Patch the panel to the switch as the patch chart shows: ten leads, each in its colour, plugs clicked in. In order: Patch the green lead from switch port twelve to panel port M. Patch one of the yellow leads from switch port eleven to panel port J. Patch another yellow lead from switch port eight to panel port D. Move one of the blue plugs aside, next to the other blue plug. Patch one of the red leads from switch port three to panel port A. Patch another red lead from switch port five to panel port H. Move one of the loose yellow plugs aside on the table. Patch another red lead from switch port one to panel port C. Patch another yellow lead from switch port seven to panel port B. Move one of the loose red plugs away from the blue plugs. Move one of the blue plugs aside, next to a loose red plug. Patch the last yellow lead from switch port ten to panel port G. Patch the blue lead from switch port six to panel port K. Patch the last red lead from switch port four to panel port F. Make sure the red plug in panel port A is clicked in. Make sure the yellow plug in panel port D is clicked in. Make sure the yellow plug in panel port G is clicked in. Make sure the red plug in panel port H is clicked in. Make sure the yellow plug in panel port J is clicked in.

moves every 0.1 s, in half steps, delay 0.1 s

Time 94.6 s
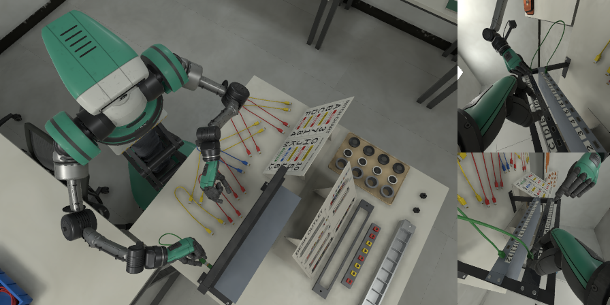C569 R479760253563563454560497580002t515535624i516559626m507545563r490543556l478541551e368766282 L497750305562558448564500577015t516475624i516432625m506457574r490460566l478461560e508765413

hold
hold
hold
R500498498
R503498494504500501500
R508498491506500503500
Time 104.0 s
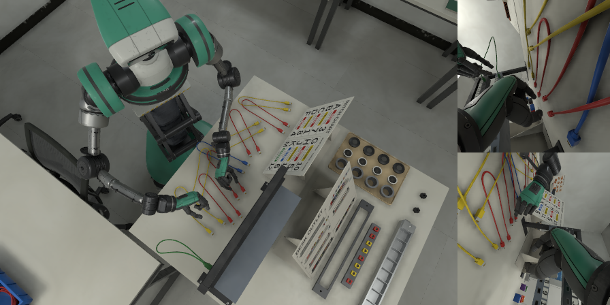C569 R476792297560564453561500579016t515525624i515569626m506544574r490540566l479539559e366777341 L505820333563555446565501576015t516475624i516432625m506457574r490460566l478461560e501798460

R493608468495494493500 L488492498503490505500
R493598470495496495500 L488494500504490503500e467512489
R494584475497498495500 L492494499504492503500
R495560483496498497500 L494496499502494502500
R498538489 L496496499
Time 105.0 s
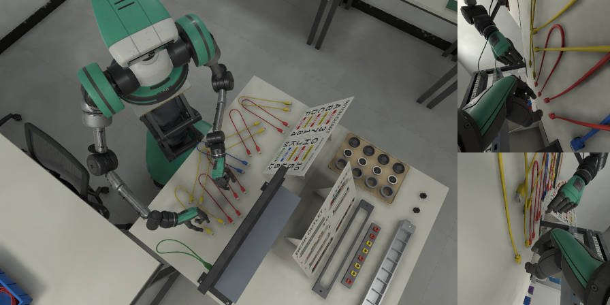C569 R474819289566559453558500582016t515525624i515569626m506544574r490540566l479539559e371784347 L502818333566558453558501582015t516475624i516432625m506457574r490460566l478461560e494801457

hold
R505504497
R510510491500502500500
R514520486
R515526482500504500500
R512528486
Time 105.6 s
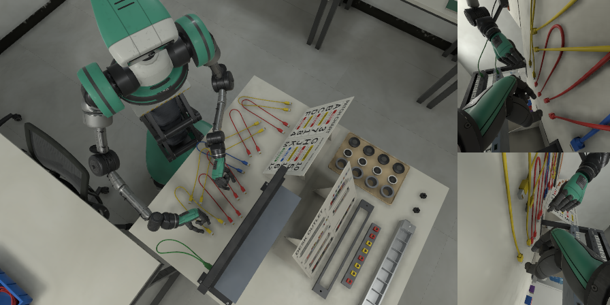C569 R476821287565559453558500581016t515525624i515569626m506544574r490540566l479539559e374785347 L502818333566558453558501581015t516475624i516432625m506457574r490460566l478461560e494801457

R508526491
R503522496
R500514498
hold
hold
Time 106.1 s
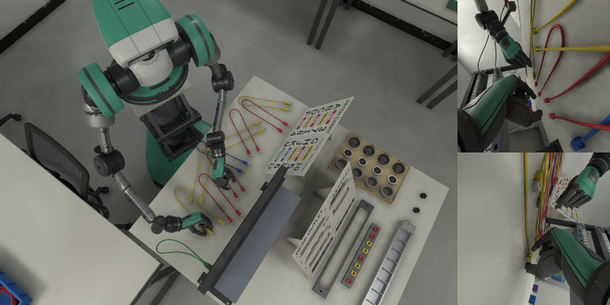C569 R478827285565559452559500580016t515525624i515569626m506544574r490540566l479539559e378785347 L502818333566558453558501581015t516475624i516432625m506457574r490460566l478461560e494801457

R500500502
Rt500505500i500494500
hold
Rt500505500i500494500
Rt500505500i501494500
Rt500504500i501494500
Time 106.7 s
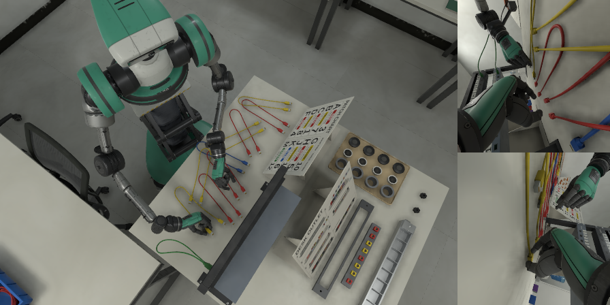C569 R478827285565559452559500580009t515530624i515563626m506544574r490540566l479539559e378785347 L502818333566558453558501581015t516475624i516432625m506457574r490460566l478461560e494801457

Rt500505500i501494500
Rt500505500i501493500
Rt501504499i501494498
Rt501511496i502488495m500500497r500500498l500501498
Rt502514495i503486494r500500497l501500497
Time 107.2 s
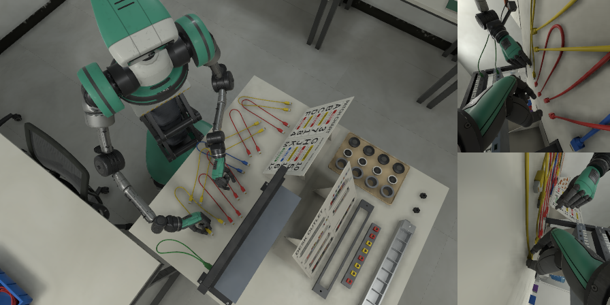C569 R478827285565559452559500580003t515533625i516558627m506544574r490540566l479539559e378785347 L502818333566558453558501581015t516475624i516432625m506457574r490460566l478461560e494801457

R500498500t501509497i501491497m500500497l501500497
R500494500t501509497m500500497r500500497l501501497
R498490498500502500500t501508498m500500497r500500497l500500498 L499498496
R495482493498504498500m500500497l500500498 L496498489
R487478482498510498500m500500497r500500497l500500498 L492500476500498500500
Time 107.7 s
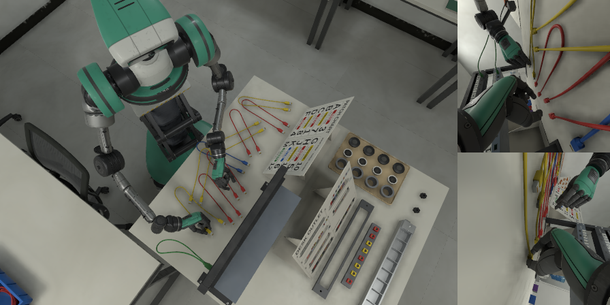C569 R477826285565559452560500580002t515534624i516558626m506544570r491540561l479540555e378785347 L502818333566558453558501581015t516475624i516432625m506457574r490460566l478461560e494801457

R477476468500516500500m500500497l500501498 L484502459
R465476452500522500500 L476502435500496500500e499492433
R455480440500528500500m500500497r499501498l500501498 L467500416500496500500e517478412
R452486435500532500500 L465500405500496500500e519468398
R452486433500534500500 L464500401500496500500e495468396
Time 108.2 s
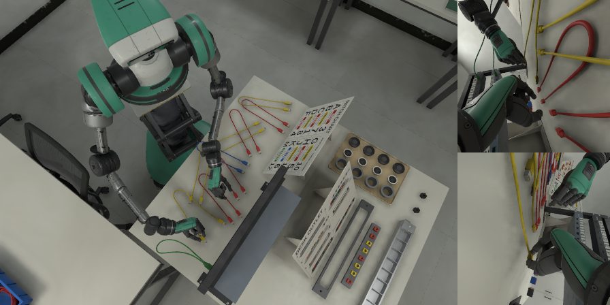C569 R471821276557559442571500570003t515533624i516558626m506544566r490540558l479541553e373784346 L497818321567558455556500583015t516475624i516432625m506457574r490460566l478461560e493799444

R459488443500530500500m500501498r500501499l500501499 L467500407500496502500e473470404
R469490456500522500500 L467500419500496502500e469470418
R480494472500514500500t501510497r500502499 L476500439e482470436
R490496486t501509497 L483500459e495476457
R497498495 L491500478500500500500e502484476
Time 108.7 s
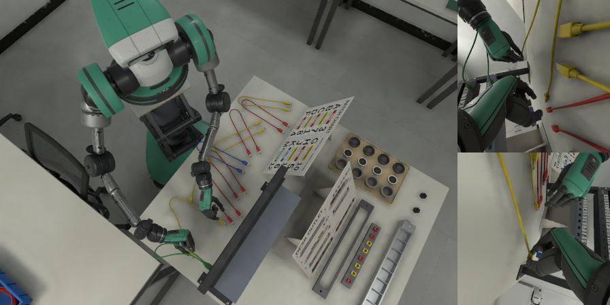C569 R461819262543559432585500553003t515533624i516558626m506545563r490542556l478542551e369783345 L489819299569559458553500585015t516475624i516432625m506457574r490460566l478461560e489791422

R500498500498502500500
hold
R500498502500500500500
hold
hold
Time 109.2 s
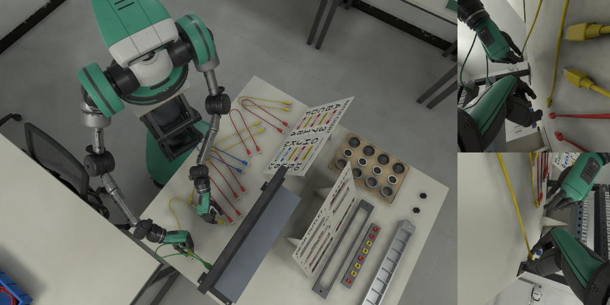C569 R460818262542558431586500552003t515533624i516558626m506545563r490543556l478542551e369783345 L488819297569559458552500585015t516475624i516432625m506457574r490460566l478461560e489789419

hold
L503506496
L508514491500498502500e508490491
L512524486e513484484
L517530485500496500500e513480480
R500500500 L512534488500498500500e507484483
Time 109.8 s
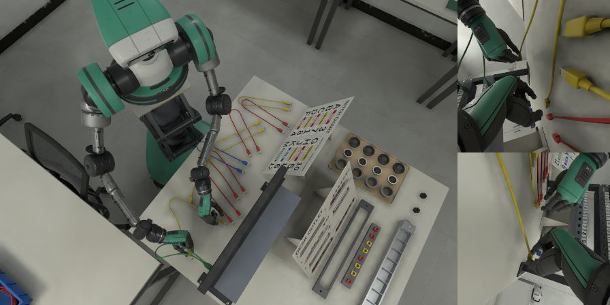C569 R460818262542559431585500552003t515533624i516558626m506545563r490543556l478542551e369782345 L490821295569559458552500586015t516475624i516432625m506457574r490460566l478461560e490788417

L508528491e504488488
L501522496e505494493
L500514498e507494495
hold
hold
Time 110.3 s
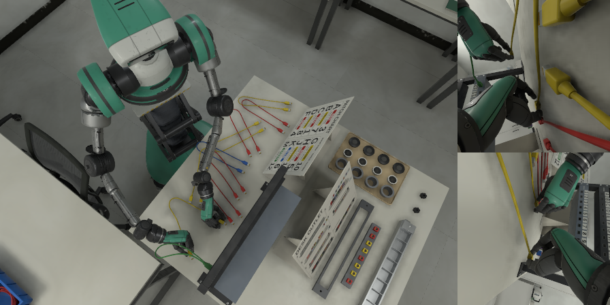C569 R460819262542559431585500552003t515533624i516558626m506545563r490543556l478542551e369783345 L491828293570559459551500586015t515475624i515432625m506457574r490460566l478461560e492785414

hold
Lt501498500i500503500
Lt501496500i500505500
hold
Lt501496500i501506500
Lt501496500i501506500
Lt501496500i501507499
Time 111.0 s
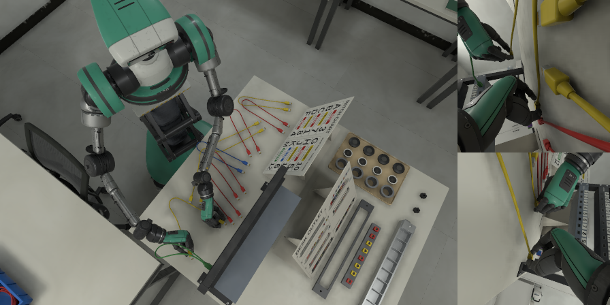C569 R460818262542559431585500552003t515533624i516558626m506545563r490543556l478542551e369783345 L491828293570559459551500586011t514472624i515435626m506457574r490460566l478461560e492785414

Lt501496500i501508499
Lt500496500i501508499
Lt501496500
Lt501500500
L502504502t501494498i502509497m500500499l501499499
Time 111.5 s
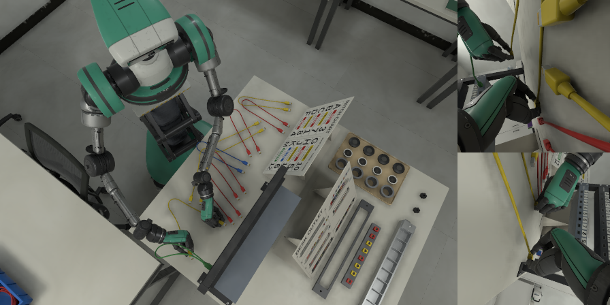C569 R460818262542559431585500552003t515533624i516558626m506545563r490543556l478542551e369783345 L491828293569559458551501586004t515467625i515441626m506457575r490460566l478461560e492784414

Lt502487495i503515494m500500497r500500497l501500497
L502502502t502481493i504520492
L502496502m500500497r500500497l501500497
L502488502m500500497r500500497l501499497
L500474502t502484495m500500497
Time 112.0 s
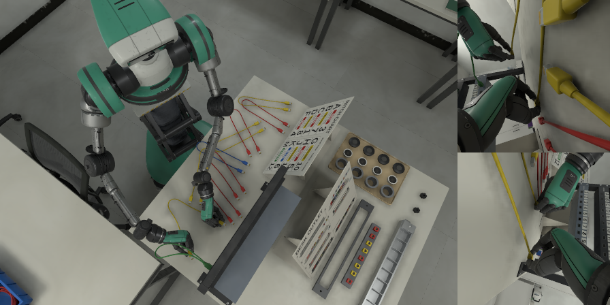C569 R460818262542559431585500552003t515533624i516558626m506545563r490543556l478542551e369783345 L492827293570559458551501586001t515465623i518442626m506457572r490460563l479461557e492784414

L500460500t503487496i500516494m500500497r500500497l500500498
L500460502t503492498i498510496m500500497r500500497l500500498
L502472502t504493498i498508497m500500497l500500498
Lm500500497r500499497l500499498
Lm500500497
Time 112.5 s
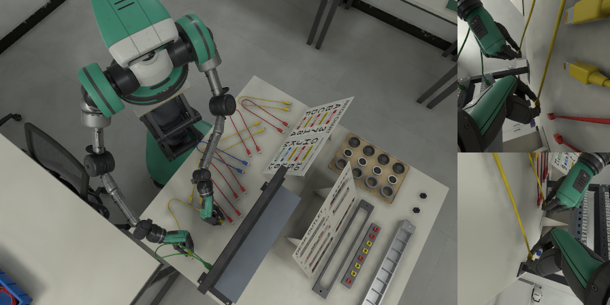C569 R460818262542559431585500552003t515533624i516558626m506545563r490543556l478542551e369783345 L492820293569559459551500586002t515467624i516443626m506456567r490460559l479460553e494784414

L500500500i501507498l500499499
hold
Lm500499499r499498499l500499499
hold
hold
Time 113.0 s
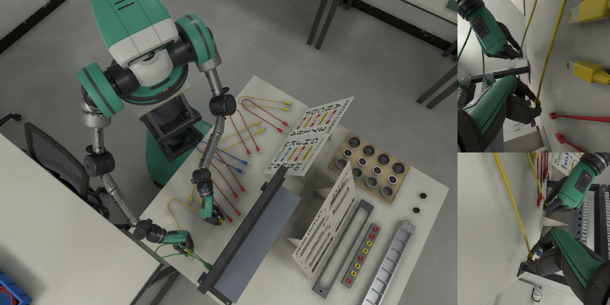C569 R460818262542559431585500552003t515533624i516558626m506545563r490543556l478542551e369783345 L492819293570559459551500586003t516467624i516442626m506456564r490459557l478459551e495784414

Le491506503
Le473516506
Le458524509
Le450524510
Lt500492498i501509497e446522507
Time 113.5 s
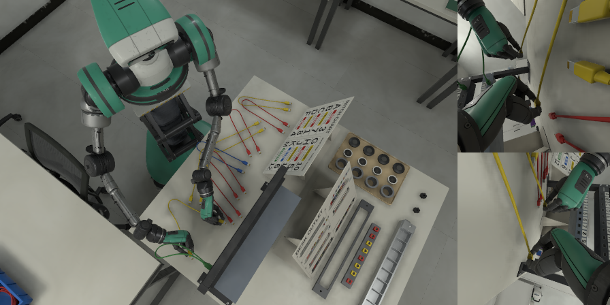C569 R460818262542559431585500552003t515533624i516558626m506545563r490543556l478542551e369782345 L492819293569559459551500586003t516467624i516442626m506455563r490457556l478458551e490786415

L502500500e448518506
Le465510504
hold
hold
L500500502
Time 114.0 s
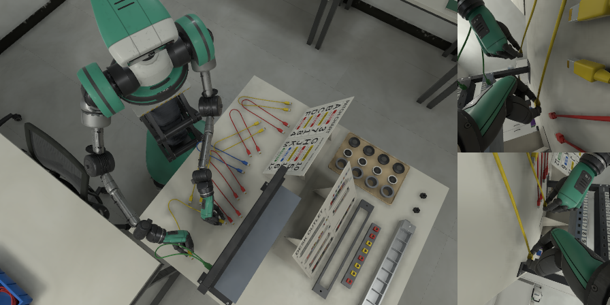C569 R460818262542559431585500552003t515533624i516558626m506545563r490543556l478542551e369782345 L492819293569559459551500586003t516467624i516442626m506455563r490457556l478458551e481790417

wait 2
R492500497 L500492502
R483500493 L500484502e514498500
R462502486500498500500 L497464506500504500500e534494502
R440502480502496500500 L497442508500508502500e555488501
R418504470502494500500 L496420510500510502500t500491498e573478500
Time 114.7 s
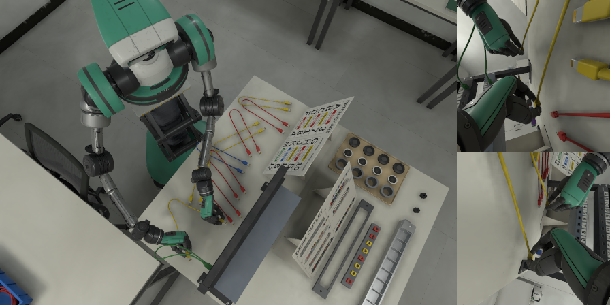C569 R457819260542559431585500552003t515533624i516558626m506545563r490543556l478542551e368782345 L491817294569559458552500586003t516467624i516442626m506455563r490457556l478458551e483789417

R401504463502494500500 L496408513502512502500t500489497i502511496e574472496
R399500463500492502500i502490497 L495400515502514502500t500487496i502513495m500500499e558472495
R406494466500492502500t501508498i501491497 L493396517502514502500t501486495i503515494e546472493
R427480474500490500500t501510497i502489496 L490392521502512502500t502484495i503516494e551462488
R450464484502490500500t501508498i501491497 L486390524502510500500t502482494i503518493e551456484
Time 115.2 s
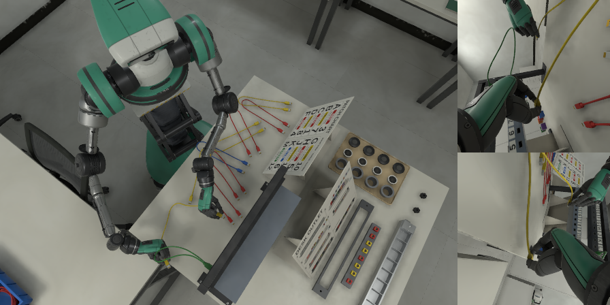C569 R434819253546559434582500557003t515533624i516558626m506545563r490543556l478542551e361778344 L490795297564560452560501580002t515467624i516443625m506455563r490457556l478458551e498784416

R475446492502488500500t501509498 L483388528502508500500e552446482
R492436501500488502500t501508498 L481388531502508502500e546444481
R499434504500488500500 L481392529500506502500e545440483
R501440506500488500500 L481404527500506500500e531448483
R501454504500492500500 L487426520e517462485
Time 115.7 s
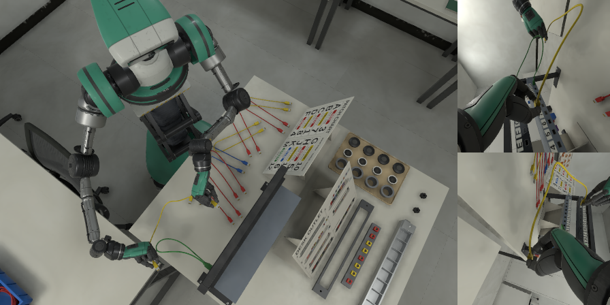C569 R428806251552560439576500565003t515533624i516557626m506545563r490543556l478542551e358773340 L486768303560561447566501575002t515466624i516443625m506455562r490457556l478458551e511771413

R502468502500494500500 L491450515502502500500t502485495i503515494
R502484500 L495474507t501491497i502510497
R500492500 Lt501493498i501508498
Li501508497
hold
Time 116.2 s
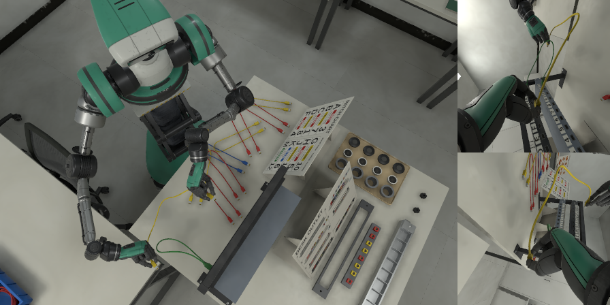C569 R428799252555560442573500569003t515533624i516557626m506545563r490543556l478542551e358770338 L484757306559561447567500574003t515466624i516442626m506455562r490457556l478458551e513766410

hold
B500499500
B504492504
B509481510
L499500496500502500500 B516467518
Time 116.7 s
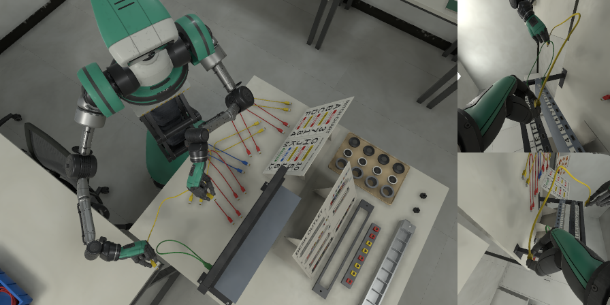C569 R428799251555560442573500569003t515533624i516557626m506545563r490543556l478542551e358770338 L484757306559561447567500574003t515467624i516442625m506455562r490457556l478458551e512766410

B521456523
B527447528
L497502495 B529443530
B529442531
B527445530
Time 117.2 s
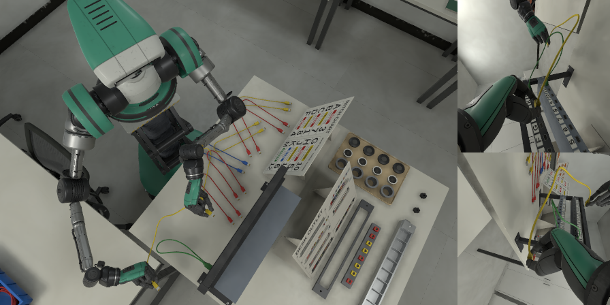C569 R432799231560560447567500574003t515533624i516557626m506545563r490543556l478542551e355770311 L483757290563561451561500579003t515467624i516442625m506455562r490457556l478458551e503766396

B524451527
B519461521
B513473514
B507487507
hold
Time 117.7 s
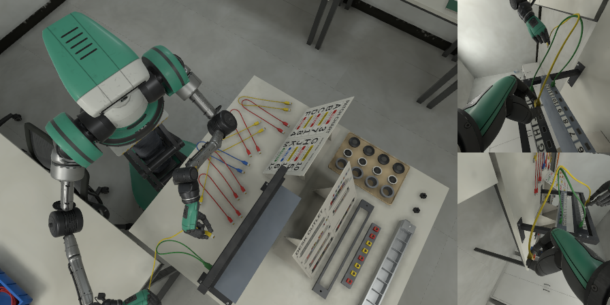C569 R437800210564560452561499580003t515533624i516557626m506545563r490543556l478542551e354770285 L483757273566561457555500584003t515467624i516442625m506455562r490457556l478458551e495766381

hold
hold
hold
hold
hold
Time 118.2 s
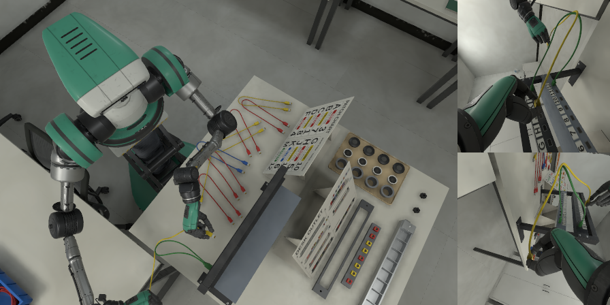C569 R438799210564560452560500580003t515533624i516557626m506545563r490543556l478542551e354770284 L484757273566561457554500584003t515467624i516442625m506455562r490457556l478458551e494766381

hold
R501488508500498500500 L500494502
R500476512500496500500 L500492498
R500452522500494500500 L499488494500502500500
R503432533500492500500 L497488491500504498500
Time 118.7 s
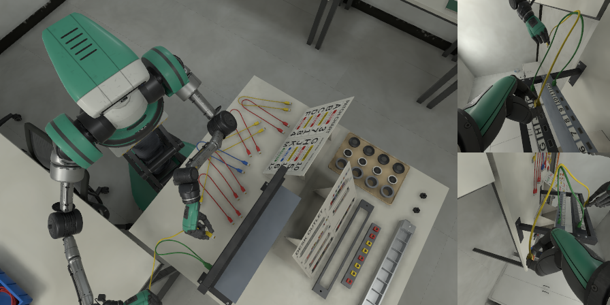C569 R438797211565560453559500580003t515533624i516557626m506545563r490543556l478542551e353770284 L484756273567561457554500584003t515467624i516442625m506455562r490457556l478458551e494765380

R505412541498488500500 L496492489498506498500
R503406543498488498500 L494502487497504495500
R502418539498490498500t501511497i502490497 L494522485494504489500
R501440531500494498500t501513496i502488496 L495544483493504481500
R501464516t501514495i502486495 L500566488490504474500t501491497i501509497
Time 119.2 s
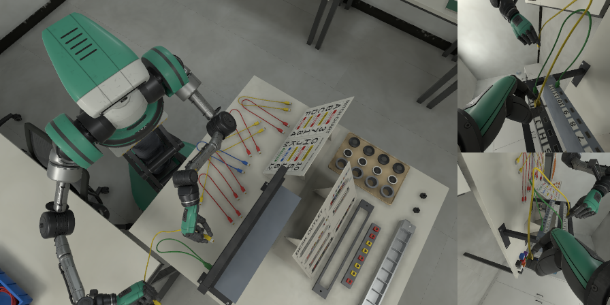C569 R439778221569559457553500585003t515533624i516558626m506545563r490543556l478542551e348766283 L483756270567557453557500582003t515467624i516442625m506455562r490457556l478458551e494765379

R501482508t500508498i501492497 L504576490488504472500t501492498i501508498
R502494502500498500500 L505580493488506472500t501491497i501509497
L504576490488506472500t501492498i501508498
L499562484491504478500
L492544476494502485500i501508497
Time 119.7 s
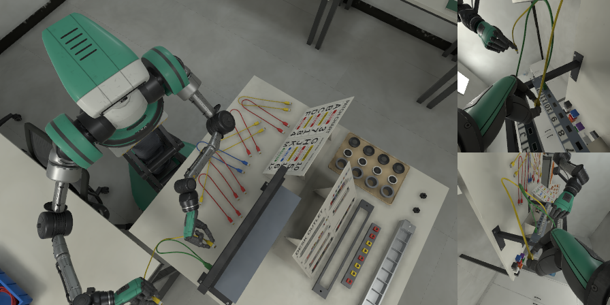C569 R439773223569559458551500586003t515533624i516558626m506545563r490543556l478542551e347765283 L484773267576536446560494580003t515466624i516442626m506455562r490457556l478458551e492774386

L487524469499502496500
L487514469505500507500
L496506475511500518500t501491497i502509497
L501506482518500525500
L506508489521500530500
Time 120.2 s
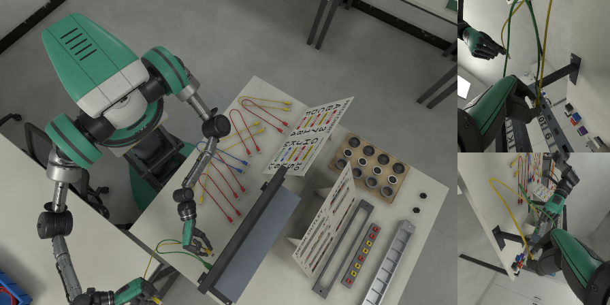C569 R439773223569559459551500586003t515533624i516558626m506545563r490543556l478542551e347765283 L481780260576536446560492579003t515466624i516442625m506455562r490457556l478458551e488774382

L506508491521500530500t501490497i501511496
L507504493516500525500t501492498i501510497
L503502496509502518500t500493498i501509497
L502500498505502509500
hold
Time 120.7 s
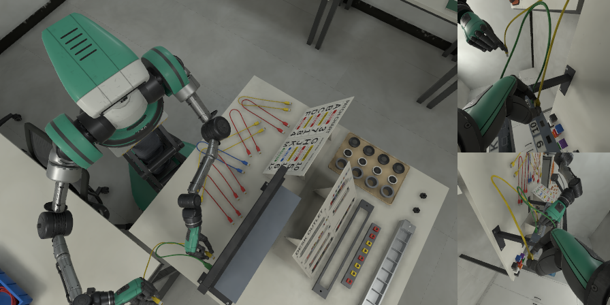C569 R439773223569559459551500586003t515533624i516558626m506545563r490543556l478542551e347765283 L482782258566559453562493578003t515467624i516442626m506455562r490457556l478458551e488769377

L500498500
hold
hold
hold
L502498500500498502500
L506498499
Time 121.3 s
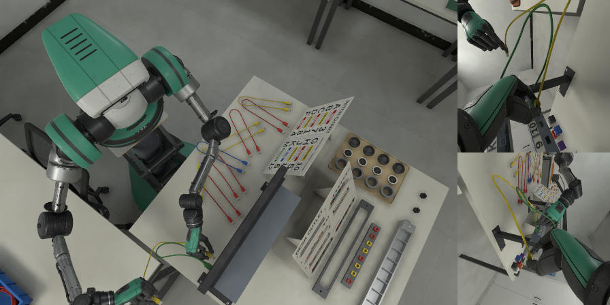C569 R439773223569559459551500586003t515533624i516558626m506545563r490543556l478542551e347765283 L482783258565560453562493578003t515467624i516442625m506455562r490457556l478458551e488769377

L511498496497496506500
L513496494495496507500
Rt501509497 L513498494495496505500
L513498494497496504500
L511500494500498502500
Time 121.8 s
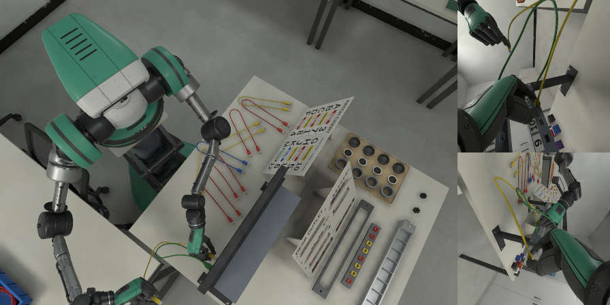C569 R439773223569559459551500586003t515533624i516558626m506545563r490543556l478542551e347765283 L485782257564562454560498580003t515467624i516442625m506455562r490457556l478458551e488769377

L507498493
L509500495t500491498i501510497
L509500495t500490497i502512496
Lt500488496i502514495
Lt501486495i503516494
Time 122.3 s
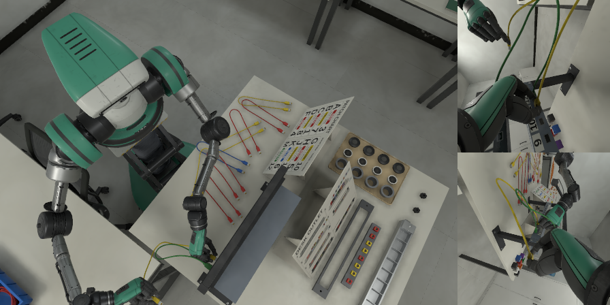C569 R439773223570559459551500586003t515534624i516558626m506545563r490543556l478542551e347765283 L486782256563562454560499580003t516466624i516442626m506455562r490457556l478458551e488769376

Lt501484495i503517493
Lt501483494i503519492
hold
hold
hold
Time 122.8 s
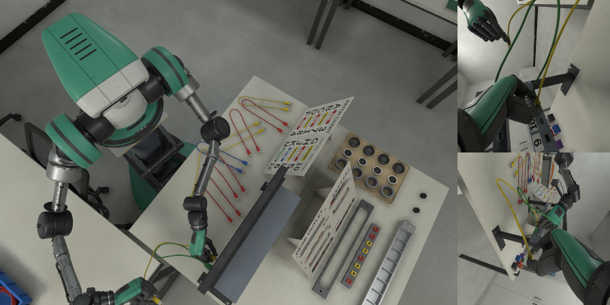C569 R439773223570559459551500586003t515534624i516558626m506545563r490543556l478542551e347765283 L486782256563562454560499580002t516466624i516443625m506455562r490457556l478458551e488769376

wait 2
L512500498
L521500497t502474489i505527487m500500501
L525500496t503467485i507533482
L527502496t503467484i507534481
R502500500 L529504495
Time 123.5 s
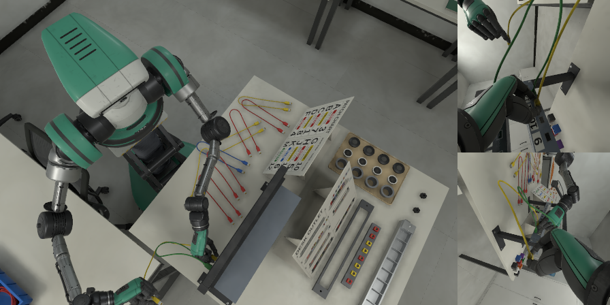C569 R439773223570559459551500586003t515534624i516558626m506545563r490543556l478542551e347765283 L487782255563562453560499580001t516465624i516443625m506455563r490457556l478458551e488768376

L534504491t503467484
L538506490
L540506490
hold
L538508492
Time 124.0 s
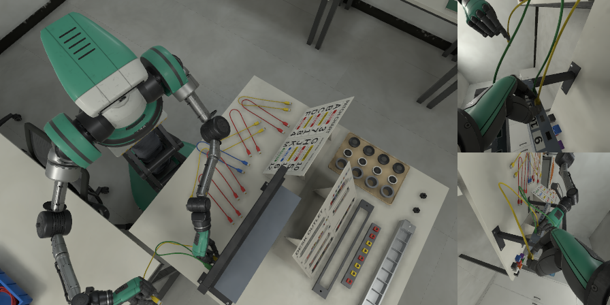C569 R438773223570558458551500586003t515534624i516558626m506545563r490543556l478542551e347765283 L489782255562563453561499579000t518464623i517442625m506455563r490457556l478458551e488767376

L538508492
hold
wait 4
L527506494
L514504498t502468485i506535481
L506502499t500476490i504526487m500500502r500501502l500501501
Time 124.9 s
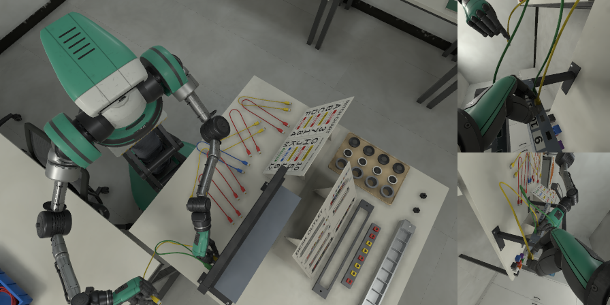C569 R438772223570558458551500586003t515534624i516558626m506545563r490543556l478542551e347765283 L489782255562563453561499579000t518464623i517442625m506455563r490457556l478458551e489767376

L502500500t499493497i501508496m500503504r500501504l501501503
L502500500t498505501i499495500m500501509r501503507l501502507
Rt502508498 L502498500t498507501i499493500m500500508r500502508l501501505
Lt497507501i498493500m500499506r500501506
Lt497507501i498493500r500500502l500500502
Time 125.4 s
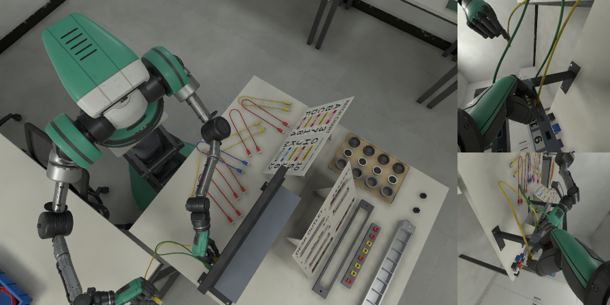C569 R440773223570559459551500586003t515534624i516558626m506545563r490543556l478542551e347765283 L489782255563562454560499580003t517467624i516440625m506457571r490460563l479461557e488768376

L496498501t497506501m500500502r500499501
L489498506t497506501i499494501l500500502
L480498513497500495500i499495501
L475496518494500489500t500499500
L475490516487500480500t501497500
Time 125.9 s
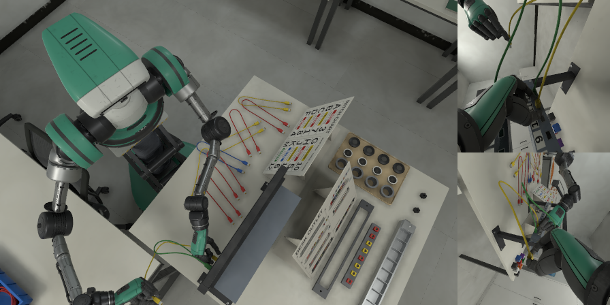C569 R439773223569559459551500586003t516534624i516558626m506545563r490543556l478542551e347765283 L487781256564561454559499580014t514474625i515434625m507456575r490460566l479460559e488769377

L482488513482500473500i499499500
L488486514479500468500i500503500
L493488519479500470500
R506496503500500498500 L503484529485500479500
R513492508498500498500 L512478540i500502500
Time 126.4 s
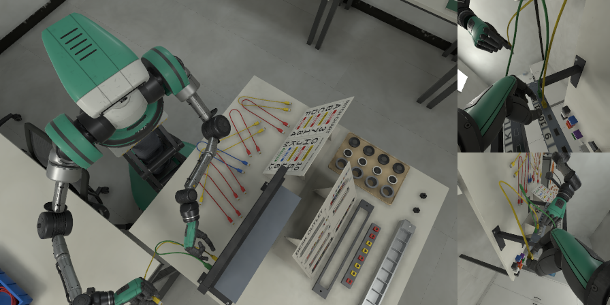C569 R439773223569559459551500586003t516534624i516558626m506545563r490543556l478542551e347765283 L483778260575539446559498580012t515472625i515433626m507457575r490459566l479460559e488775382

R528482517497502495500 L514460541503500505500
R540474525495504493500e502502500 L511440534512500516500t500502500i500499500e532466501
R555460537495504491500 L506418523518498527500t500503500i500497500e528446478
R561450547495502493500 L501410520523498532500
R567440560497502495500t500508497 L496412526521498532500
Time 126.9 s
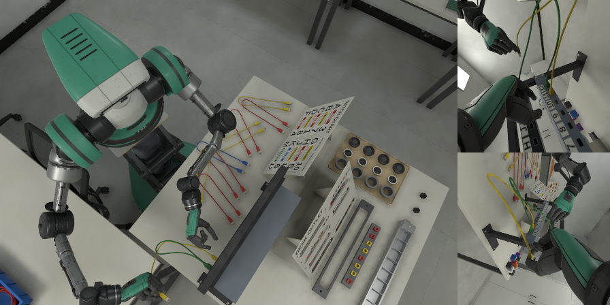C569 R447768227571555456553500585003t516534624i516558626m506545563r490543556l478542551e348766283 L486767268572545448559498581013t515473625i515434626m507457575r490459566l479460559e495770385

R568438568 L497424540518498525500e521450483
R566442578500502498500 L502436561511496520500e527464507
R563454587500502498500t501510497i502490496 L505448578508494513500
R559472597t500508498i501492497 L514458589504494511500
R554486604 L521466591505498507500
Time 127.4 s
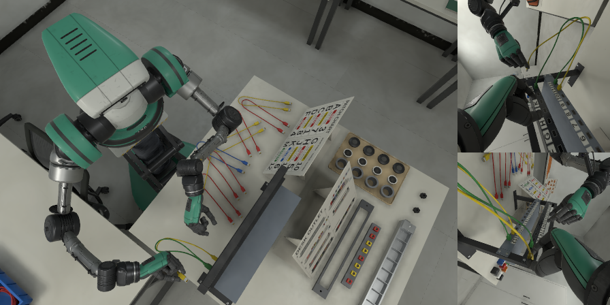C569 R464755244571553454555500584003t515533624i516558625m506545563r490543556l478542551e355765281 L485749280562565456557500582015t515475625i515432626m507456575r490459566l479460559e500760384

R554496604500500500500 L530476586503502505500
R556502601502502502500t501509498 L535484581504504503500
R561510585505502505500 L541494574502506502500
R562516567507502505500 L542498568500508500500
R562522541509502506500 L541502559500508498500
